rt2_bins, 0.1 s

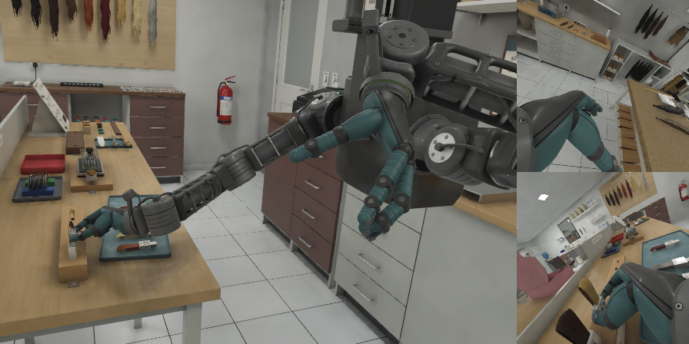R 737 -154 68, 89 0 -46, 1 -100 3, 13, tips 17 27 124, 16 64 125, 6 45 63, -10 43 56. L 453 456 380, 81 1 -59, 25 -91 33, 96, tips 15 12 123, 21 -106 124, 4 -106 125, -13 -107 122. Base. Camera 692 826 512, -36 -89 -28, -93 36 8

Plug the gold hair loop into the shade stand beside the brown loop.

0 128 128 126 128 128 128 255 128 128 128 128 128 128 128 128 128 128 128 128 128 128 128 128 128 128 0 128 128 128 128 128 128 128 128 128 128 128 128 128 128 128
